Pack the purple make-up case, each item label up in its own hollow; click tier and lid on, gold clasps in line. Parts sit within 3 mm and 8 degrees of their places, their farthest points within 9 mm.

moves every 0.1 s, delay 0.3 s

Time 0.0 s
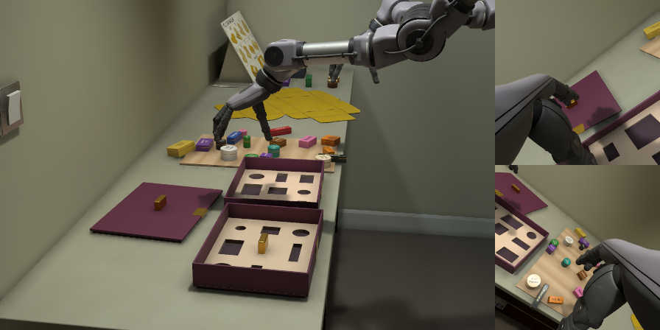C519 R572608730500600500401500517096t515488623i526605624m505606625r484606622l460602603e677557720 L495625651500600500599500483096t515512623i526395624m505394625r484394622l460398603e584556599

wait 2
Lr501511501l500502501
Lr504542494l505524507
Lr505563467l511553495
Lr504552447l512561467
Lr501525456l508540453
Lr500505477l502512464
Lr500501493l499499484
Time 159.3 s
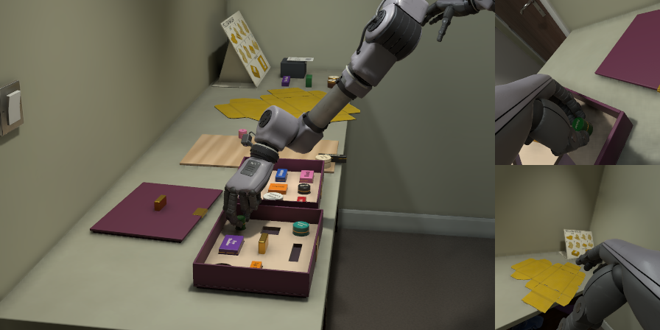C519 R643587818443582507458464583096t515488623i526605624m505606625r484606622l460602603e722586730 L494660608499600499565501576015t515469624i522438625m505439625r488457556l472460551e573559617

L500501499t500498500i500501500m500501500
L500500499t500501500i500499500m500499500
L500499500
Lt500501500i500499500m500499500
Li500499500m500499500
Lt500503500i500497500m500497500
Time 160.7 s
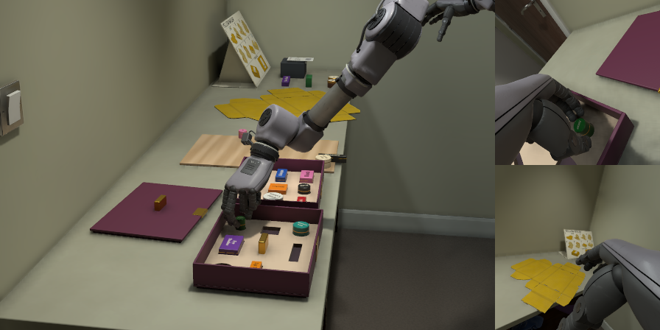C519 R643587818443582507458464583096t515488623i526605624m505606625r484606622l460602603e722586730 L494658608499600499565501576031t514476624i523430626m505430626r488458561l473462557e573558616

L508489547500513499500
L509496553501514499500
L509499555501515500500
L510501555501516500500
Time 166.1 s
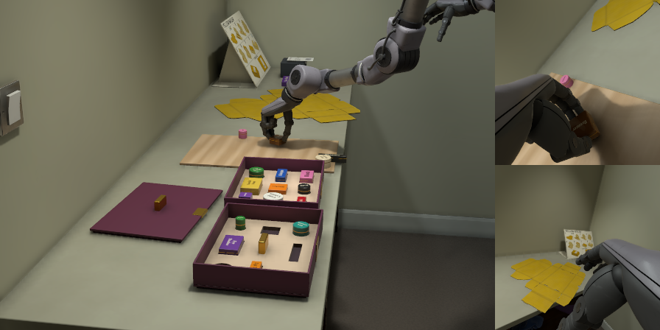C519 R643587818443582507458464583096t515488623i526605624m505606625r484606622l460602603e722586730 L521659766500600500578500437033t515477624i523429626m505429625r489460561l473462556e593585695

L497486453500483500500
L497495449500482500500
L496499449500481500500r500499499l500499498
L497500449499481500500
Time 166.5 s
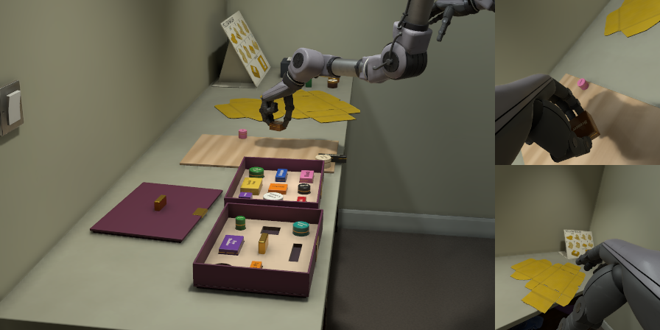C519 R643587818443582507458464583096t515488623i526605624m505606625r484606622l460602603e722586731 L520647759500600500583500445033t515478624i523429626m505429625r488459558l473462553e597587687

L497500449499482500500
L497500448499481500500
L496501448500481500500
L497501450500482500500
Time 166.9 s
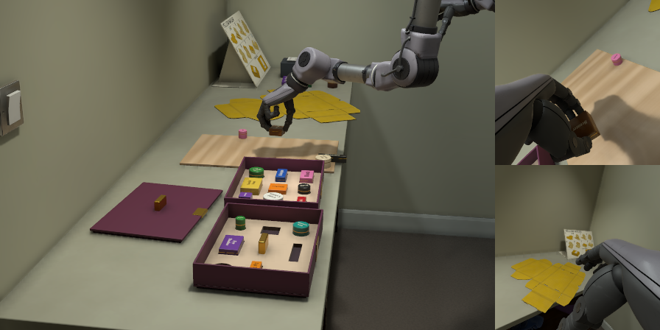C519 R643587818443582507458464583096t515488623i526605624m505606625r484606622l460602603e722586731 L519645737500600500595500470033t515478624i523429626m505429625r488458556l472461551e599589671

L497500450499482500500
L497500448499481500500
L497500448500481500500
L497500448500481500500
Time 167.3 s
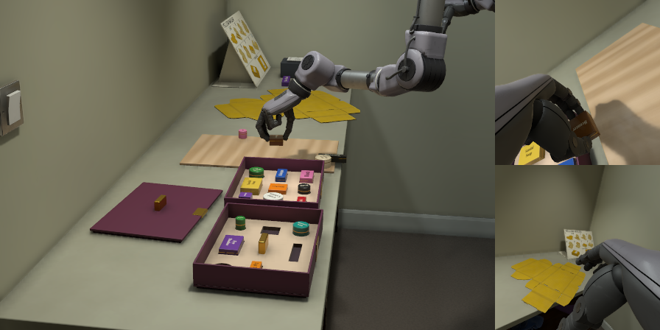C519 R643587818443582507458464583096t515488623i526605624m505606625r484606622l460602603e722586731 L517645715500600500600500497033t515478624i523429626m505429625r488458556l472461551e599587655

L496500449499481500500
L496500450499481499500
L497500449500481499500
L497500449500482500500
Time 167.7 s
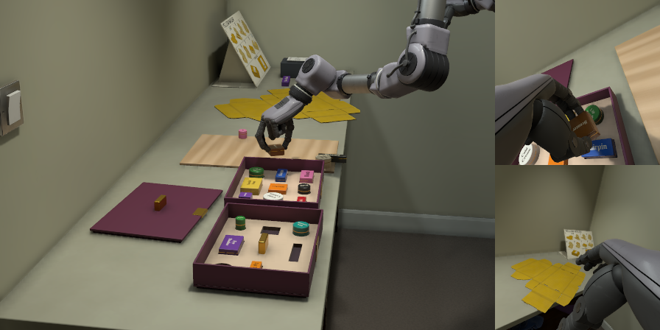C519 R643587818443582507458464583096t515488623i526605624m505606625r484606622l460602603e722586731 L516645692500600500597500525033t515478624i523429626m505429625r488458556l472461551e595582639

L497500448499481500500
L497500449499481500500
L497500449500482500500
L497500448500481500500
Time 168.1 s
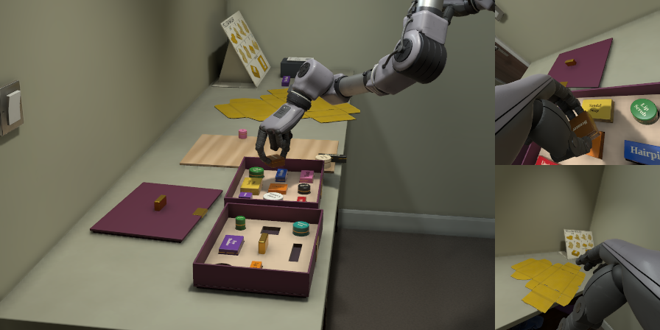C519 R643587818443582507458464583096t515488623i526605624m505606625r484606622l460602603e722586731 L514645670501600500586499551033t515478624i523429626m505429625r488458556l472461551e589572625

L496500449500481500500
L496500450499481500500
L497499448499482499500
L497499448500482499500
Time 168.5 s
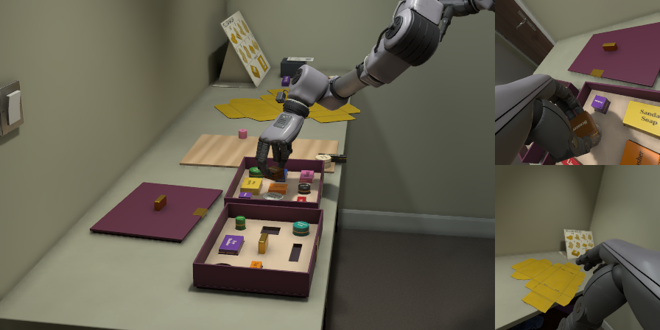C519 R643587818443582507458464583096t515488623i526605624m505606625r484606622l460602603e722586731 L513645648500600500568499573033t515478624i523429626m505429625r488458556l472461551e581560613

L497500448500481500500
L497502451500481500500
L498508455499483500500
L497514462499486500500
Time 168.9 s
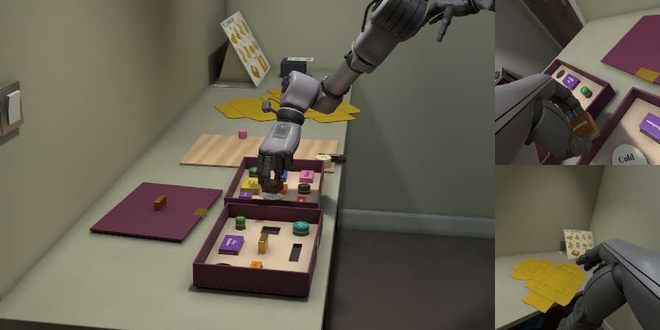C519 R643587818443582507458464583096t515488623i526605624m505606625r484606622l460602603e722586731 L511645626501600501546499589033t515478624i523429626m505429625r488458556l472461551e572546607

L499520478500492500500
L500523492
L501521500
L501516501
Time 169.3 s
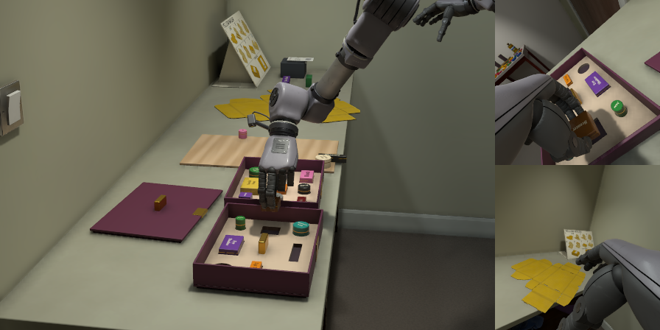C519 R643587818443582507458464583096t515488623i526605624m505606625r484606622l460602603e722586730 L510649607500600500522499598033t515478624i523429626m505429625r488458556l472461551e569543607

L500509500
L500504500
hold
hold
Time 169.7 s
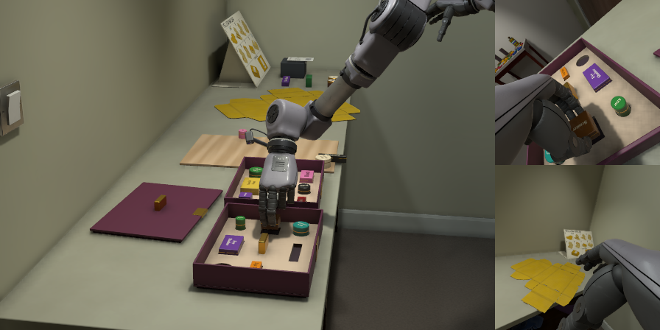C519 R643587818443582507458464583096t515488623i526605624m505606625r484606622l460602603e722586730 L510657605501600501520499598033t515478624i523429626m505429625r488458556l472461551e574554612

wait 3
L500500499
hold
hold
L500500500
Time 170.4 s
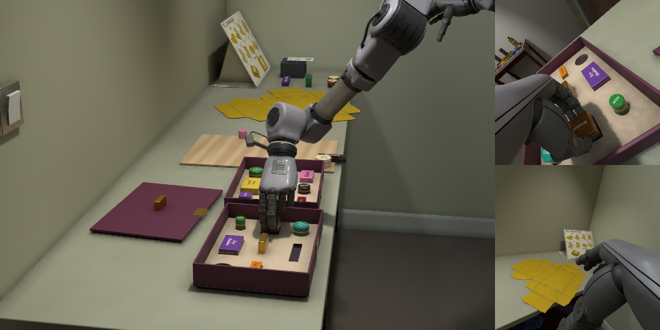C519 R643587818443582507458464583096t515488623i526605624m505606625r484606622l460602603e722586730 L510658605500600500520500598033t515478624i523429626m505429625r488458556l472461551e575555613

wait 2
L501501501499500501500
L501503501498500502500
L501504501
L500505500500500501500
L499505500
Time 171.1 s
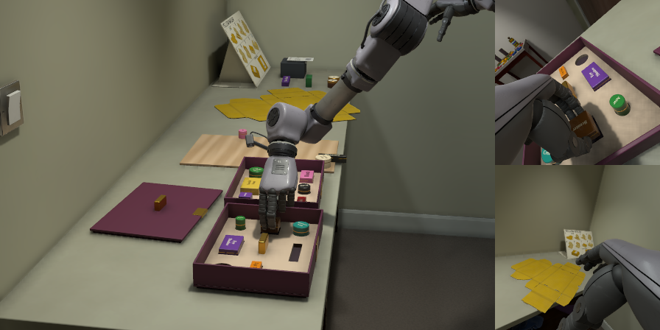C519 R643587818443582507458464583096t515488623i526605624m505606625r484606622l460602603e722586730 L510658604500600500520500598033t515478624i523429626m505429625r488458556l472461551e575556613

L500505500
hold
hold
hold
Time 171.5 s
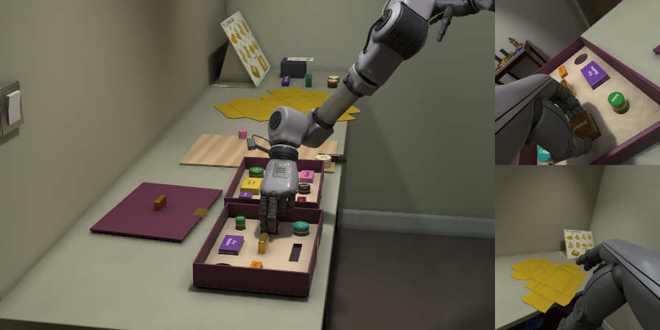C519 R643587818443582507458464583096t515488623i526605624m505606625r484606622l460602603e722586730 L510661604498600499520501598033t515478624i523429626m505429625r488458556l472461551e576558615

L500500500
Lt501491499i500505499m500504499r500499500l500499500
L500501500t500497500i500502500m500501500r500499500
Lt500501500i500499500m500499500r500501500l500501500
Lr500501500l500501500
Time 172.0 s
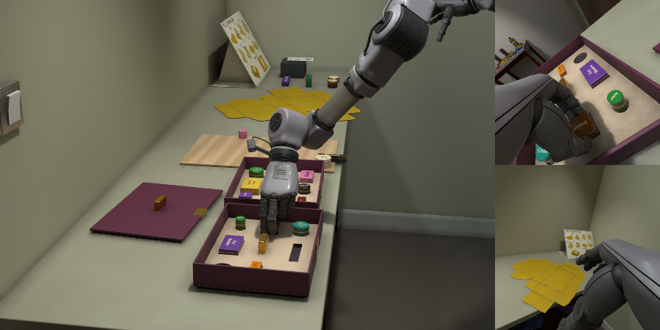C519 R643587818443582507458464583096t515488623i526605624m505606625r484606622l460602603e722586730 L510661605498600499520501598033t515478624i523429626m505429625r488458556l472461551e577559615

L500499500i500499500m500499500
Lt500501500i500499500m500499500
Lt500503500i500497500m500497500
Lt500506500i501494500m500495500r500501503l500501502
Lt500504500r500501505l500501504
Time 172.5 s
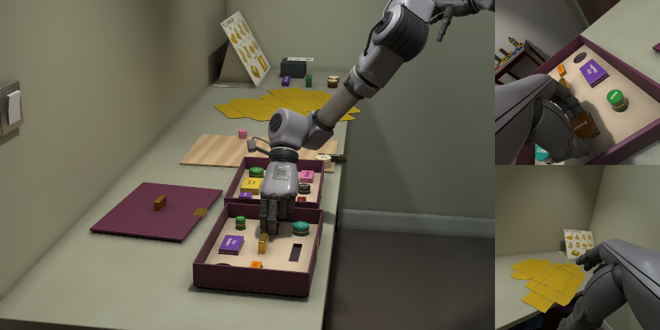C519 R643587818443582507458464583096t515488623i526605624m505606625r484606622l460602603e722586730 L510662605498600499520501598037t515480624i523428626m505428625r488458556l472461551e577559615

Li500497500r500502506l500500506
L500497500r500501506l500501505
L500491500r500500505l500501504
L500483501t500502500i500499500m500498500l500501503
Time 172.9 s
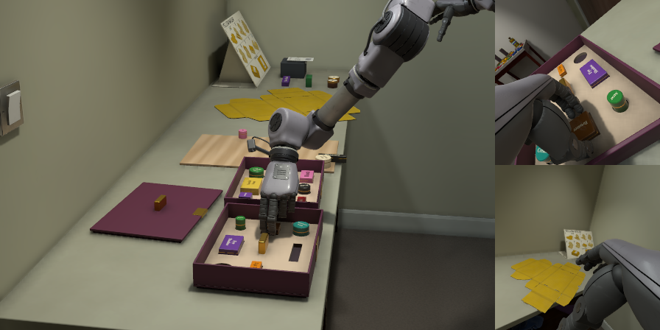C519 R643587818443582507458464583096t515488623i526605624m505606625r484606622l460602603e722586730 L510661605498600499520501598046t515484624i523423626m505423626r488459559l473462553e577559615

L501475503500502500500t500505500i500495500m500495500r500500502
L503471510500505500500m500495500
L508478522500511499500
L511487531500516499500
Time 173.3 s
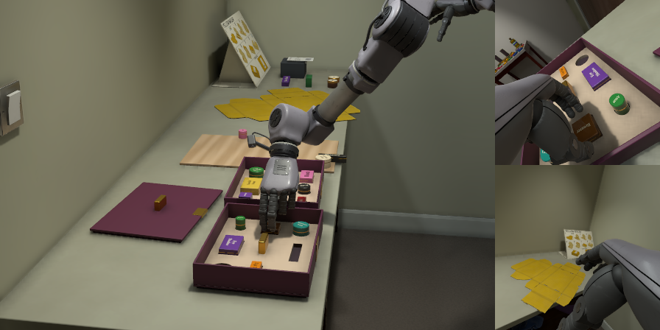C519 R643587818443582507458464583096t515488623i526605624m505606625r484606622l460602603e722586731 L510658605498600499520502598048t515485624i523422626m505422626r489460565l473463558e576555612

L513495536501518500500
L513498536501518500500
L513500536500519499500
L512500536500519500500
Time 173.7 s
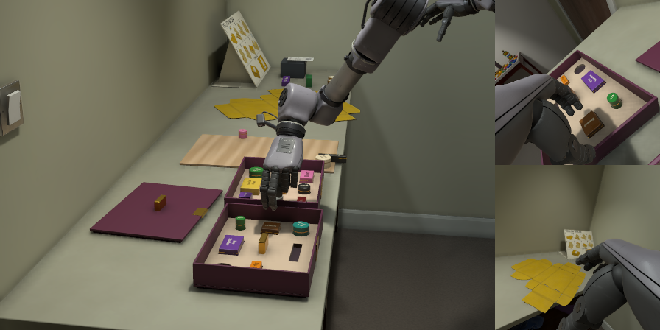C519 R643587818443582507458464583096t515488623i526605624m505606625r484606622l460602603e722586730 L513648613498600499535502594057t515489624i524417626m505417625r489460566l473463559e573544605

L512501537500519500500
L513501536501518500500
L513500536501518500500
L512500536500519500500
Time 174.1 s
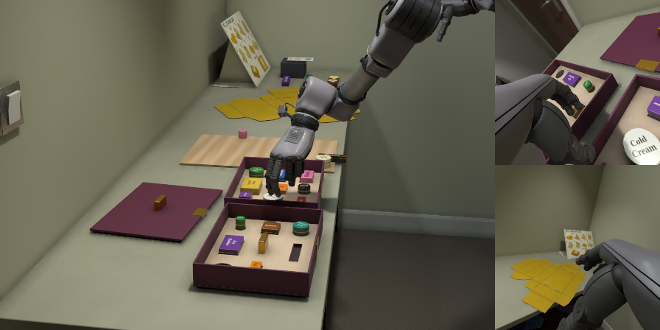C519 R643587818443582507458464583096t515488623i526605624m505606625r484606622l460602603e722586730 L519647629498600499559502580057t515489624i524417626m505417625r489460566l473463559e581549605

L512501537500519500500
L513501537500518499500
L513500537501519499500
L512500536501519500500
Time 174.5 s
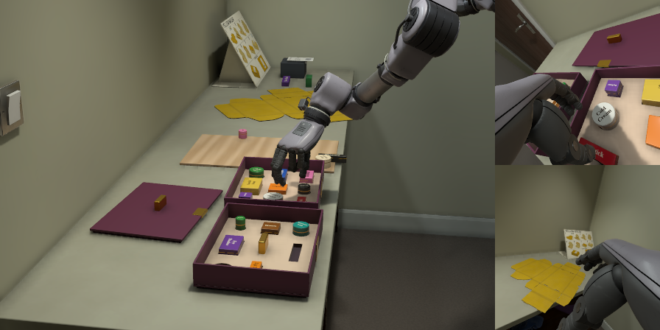C519 R643587818443582507458464583096t515488623i526605624m505606625r484606622l460602603e722586730 L524647644498600500579502561057t515489624i524417626m505417625r489460566l473463559e591556607

L512500536500519500500
L513500536500518500500
L513500536501518500500
L512500535501518499500
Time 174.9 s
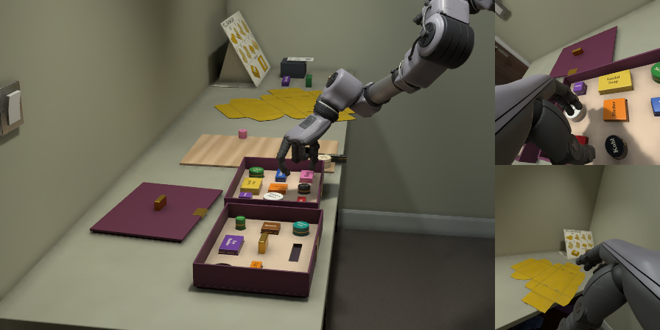C519 R643587818443582507458464583096t515488623i526605624m505606625r484606622l460602603e722586730 L530647660499600500593501537057t515489624i524417626m505417625r489460566l473463559e600564612

L512500536500518499500
L512500536500519500500
L513501536500519500500
L512500535500518500500
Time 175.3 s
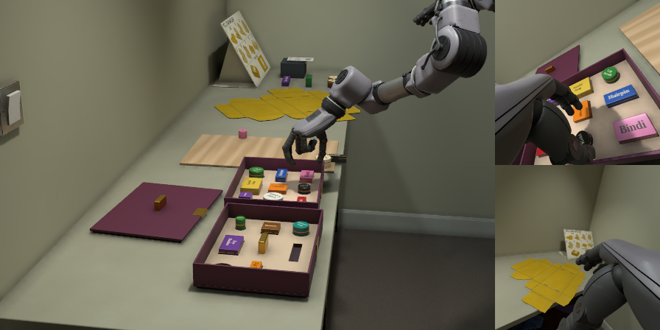C519 R643587818443582507458464583096t515488623i526605624m505606625r484606622l460602603e722586730 L535648676499600500600501510057t515489624i524417626m505417625r489460566l473463559e609570619

L512500537500519500500
L513500537500519499500
L513500537501519499500
L512500535501518500500
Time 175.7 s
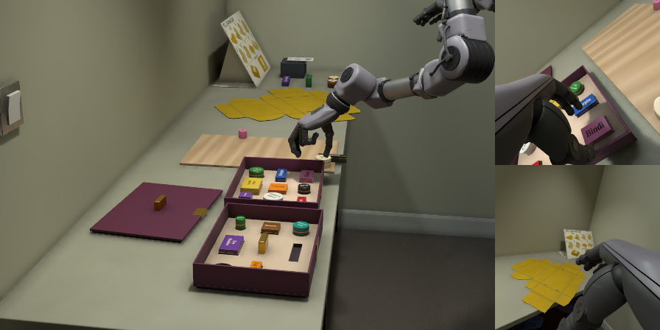C519 R643587818443582507458464583096t515488623i526605624m505606625r484606622l460602603e722586730 L541648691499600500598501482057t515489624i524417626m505417625r489460566l473463559e616576628

L511502532500517500500
L510504528500515500500
L508507524500513500500
L507509520500510500500
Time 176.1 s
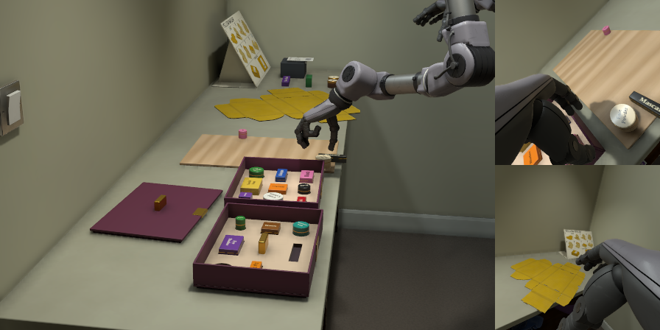C519 R643587818443582507458464583096t515488623i526605624m505606625r484606622l460602603e722586730 L546648707500600500590500456057t515489624i524417626m505417625r489460566l473463559e622580638

L505510513500507499500
L503509507
L501505503501502500500
L500501501
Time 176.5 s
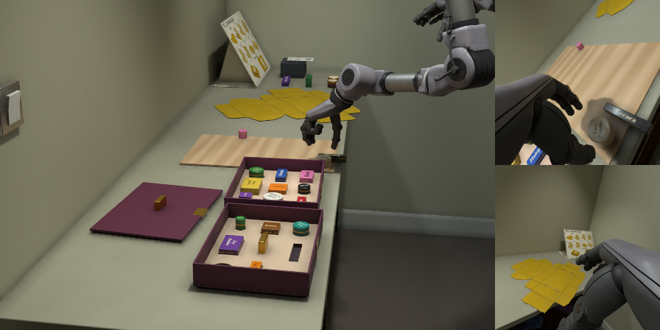C519 R643587818443582507458464583096t515488623i526605624m505606625r484606622l460602603e722586730 L550650718499600500580500439057t515489624i524417626m505417625r489460566l473463559e624583646

L500500499500500500500
hold
L500502500
L500509499
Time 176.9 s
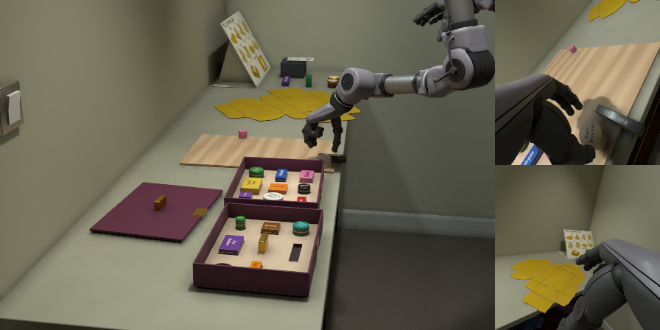C519 R643587818443582507458464583096t515488623i526605624m505606625r484606622l460602603e722586730 L551653720500600500577500436057t515489624i524417626m505417625r489460566l473463559e624584648

L499515499
L499518499
L500518500t500496500i500502500m500503500
L501514500t500493500i500505500m500506500
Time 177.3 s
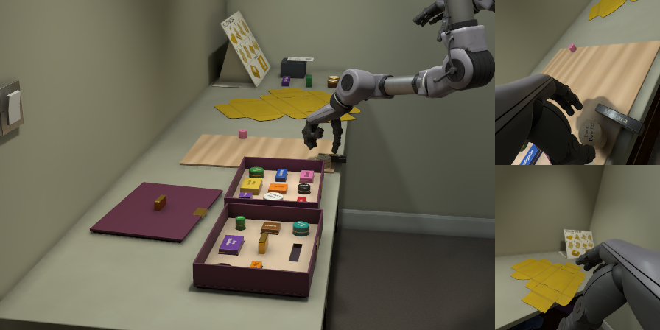C519 R643587818443582507458464583096t515488623i526605624m505606625r484606622l460602603e722586730 L551654720500600500577500436057t515489624i524417626m505417625r489460566l473463559e624584648

L500508500500499500500t500490500i499509500m500509500
L500503500t500495500i499510500m500505500
L500501500t500496500i500505500m500505500
Lt501501500m500501500
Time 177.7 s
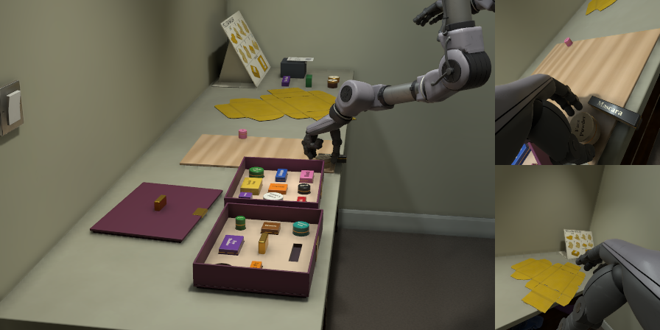C519 R643587818443582507458464583096t515488623i526605624m505606625r484606622l460602603e722586730 L551662719500600500577500436052t515486624i524419626m505420626r489460566l473463559e622585650

Lt501495499i500503499m500503499r500500499
Lt501490499i500505499m500504499r500500497l500500498
Lt501487498i500507499m500506498
L500498500r500500497l500500497
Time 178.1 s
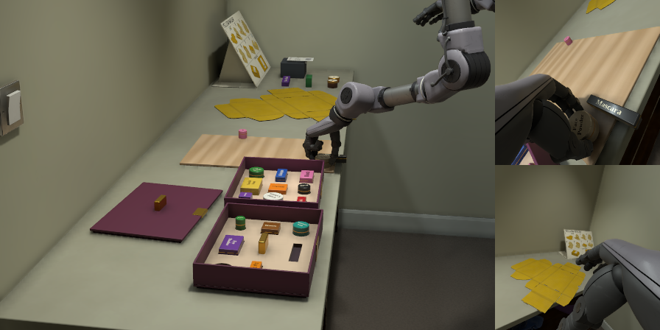C519 R643587818443582507458464583096t515488623i526605624m505606625r484606622l460602603e722586730 L551662719500600500578500437040t515482624i523426626m505426626r489460566l473463559e622585650

L500491500t501487498i499508499m500507499r500500497
L500482500t501488498m500506499l500500498
L500472500t500491499i500506499m500504499r500500497l500500498
L498468498500502500500r500499497l500500498
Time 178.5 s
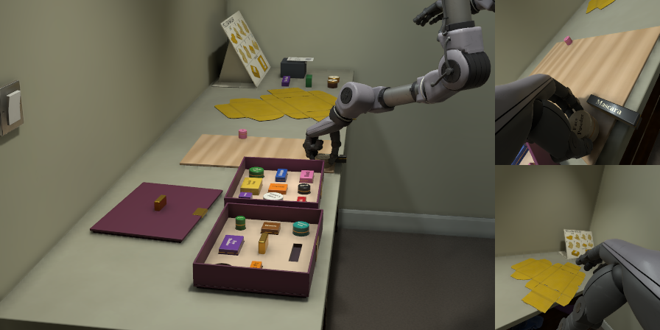C519 R643587818443582507458464583096t515488623i526605624m505606625r484606622l460602603e722586730 L551662719500600500578500437038t515480624i523427626m505428625r489460563l473463557e622585650

L495470491500508500500l500500498
L491476484499514500500r500499498l500499498
L490486480499517499500t501489498r500499498l500499498
L489492479500519499500t501491498i500505499m500503499
